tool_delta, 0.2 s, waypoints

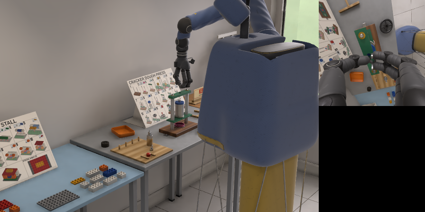R 129 812 2758, 0 100 -2, 49 -2 -87, 6, tips 0 -17 159, 15 10 160, -15 13 160. Base. Camera 1815, 0 32 95, 100 0 0

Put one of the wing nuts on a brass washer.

R531472507501501513494t500507497i500494497m500493496 B500500500
